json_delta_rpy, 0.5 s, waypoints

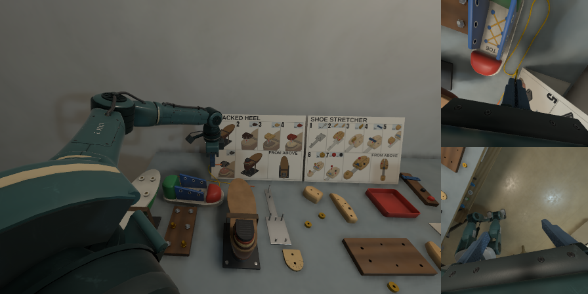R 268 -398 401, 0 0 -100, 0 -100 0, 110. L 483 468 120, -1 0 -100, 69 73 0, 3. Base. Head 43 34. Camera 94 61 587, 60 56 -56, 68 -73 0

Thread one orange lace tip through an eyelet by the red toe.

{"right": {"position": {"x": 0.2, "y": -0.7, "z": -0.3}}, "left": {"position": {"x": -0.3, "y": 0.1, "z": -0.1}, "rotation": {"roll": -0.1, "pitch": 0.1, "yaw": -0.1}, "grip": 0.00}, "base": {"forward": -35.1, "left": 64.9, "turn_left": -2.8}}
